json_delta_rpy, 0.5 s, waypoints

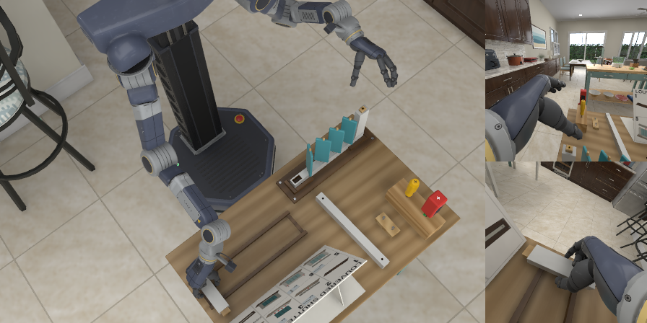R 599 -413 34, 28 0 -96, 0 -100 0, 29, tips 15 16 124, 15 77 125, 6 43 74, -10 41 66, -22 39 60. L 499 322 363, 63 -46 -63, -77 -45 -44, 96, tips 15 12 123, 21 -106 124, 4 -106 125, -13 -107 122, -28 -104 102. Base. Camera 1029 -437 1779, -37 20 -91, 62 78 -8

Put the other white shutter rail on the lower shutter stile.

{"right": {"position": {"x": -0.9, "y": 0.4, "z": -0.9}, "grip": 0.23, "thumb": {"thumb_x": 0.0, "thumb_y": 4.5, "thumb_z": 0.0}, "index": {"index_x": 0.0, "index_y": -4.5, "index_z": 0.0}, "middle": {"middle_x": 0.0, "middle_y": 0.0, "middle_z": 0.1}, "ring": {"ring_x": 0.0, "ring_y": 0.0, "ring_z": 0.1}, "little": {"little_x": 0.8, "little_y": -0.4, "little_z": 0.2}}, "left": {"position": {"x": 0.2, "y": 0.0, "z": -0.1}, "thumb": {"thumb_x": 0.0, "thumb_y": -0.1, "thumb_z": 0.0}, "index": {"index_x": 0.0, "index_y": 0.1, "index_z": 0.0}, "middle": {"middle_x": 0.0, "middle_y": 0.1, "middle_z": 0.0}}, "base": {"forward": -0.1, "left": 0.0, "turn_left": 0.0}}
